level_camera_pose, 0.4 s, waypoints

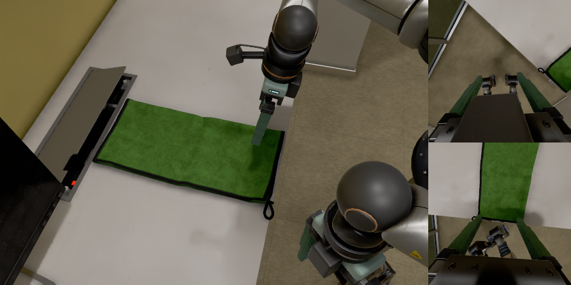R 88 637 540, -15 99 2, 24 2 97, 80. L 151 585 209, 0 100 0, -50 0 86, 80. Camera 798, 0 79 61, 100 0 0
R522659385485599502524502597080 L538646302500600500450500586080

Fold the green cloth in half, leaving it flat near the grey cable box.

R522654387483598503524501597080
